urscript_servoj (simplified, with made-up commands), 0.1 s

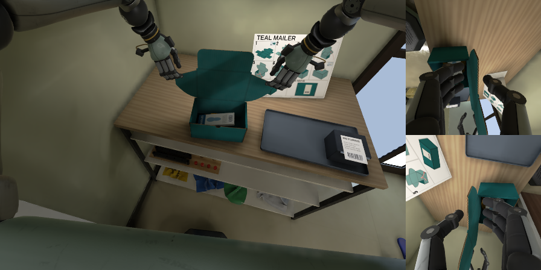R joints 113 36 -117 76 -56 27 -43, 698 -202 1083, 22 35 -91, -97 3 -23, 36, tips 0 -28 145, 23 26 147, 0 26 146, -23 26 146. L joints 111 29 -116 68 -57 32 -48, 712 170 1082, 18 -37 -91, 98 -5 21, 36, tips 0 28 145, 23 -26 147, 0 -26 147, -23 -26 147. Torso joints 767. Base. Head 6 54. Camera 129 7 1483, 57 6 -82, 10 -99 0
right: servoj([1.9768, 0.6269, -2.0383, 1.3247, -0.9829, 0.4758, -0.7513])
right: rq_move(181)
right: set_thumb([0.000, -0.028, 0.145])
right: set_index([0.023, 0.026, 0.147])
right: set_middle([0.000, 0.026, 0.146])
right: set_ring([-0.023, 0.026, 0.146])
left: servoj([1.9382, 0.5141, -2.0256, 1.1847, -1.0005, 0.5580, -0.8360])
left: rq_move(182)
left: set_thumb([0.000, 0.028, 0.145])
left: set_index([0.023, -0.026, 0.147])
left: set_middle([0.000, -0.026, 0.147])
left: set_ring([-0.023, -0.026, 0.147])
set_torso([0.767])
set_base([0.000, 0.000, 0.0000])
set_head([0.1005, 0.9508])

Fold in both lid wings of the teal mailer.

right: servoj([1.9598, 0.6172, -2.0375, 1.3147, -0.9719, 0.4686, -0.7504])
right: rq_move(182)
right: set_middle([0.000, 0.026, 0.147])
right: set_ring([-0.023, 0.026, 0.147])
left: servoj([1.9237, 0.5158, -2.0211, 1.1916, -0.9884, 0.5393, -0.8278])
set_head([0.0977, 0.9495])
